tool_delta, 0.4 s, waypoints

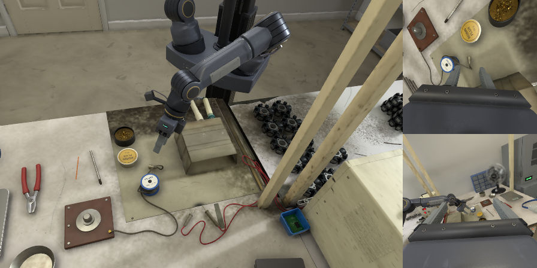R -250 371 954, 17 7 -98, -96 22 -15, 110. L -58 700 547, -30 92 -26, 27 34 90, 45. Camera 798, 8 75 65, 99 -11 0

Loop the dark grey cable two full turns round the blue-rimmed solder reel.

R500500500500500500500 L491498469514512454500
